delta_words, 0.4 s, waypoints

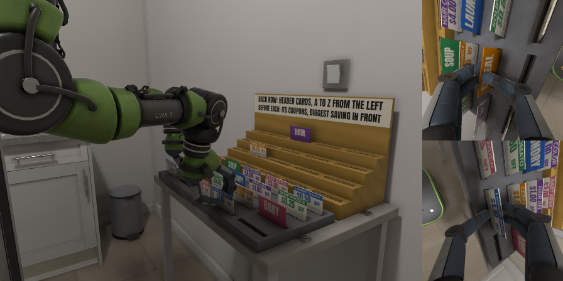R 15 271 648, 38 83 40, 77 -52 36, 20, tips 0 -13 146, 12 25 146, -12 25 146. L -44 271 864, 53 83 14, -68 52 -51, 0, tips 0 -9 135, 12 -21 147, -12 -20 147. Base. Camera 305, 0 20 98, 100 1 0

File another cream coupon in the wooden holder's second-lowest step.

R close 17t500513494i500495500m500496500 L tipaway 1t500499498i500507498m500506498 B500500500
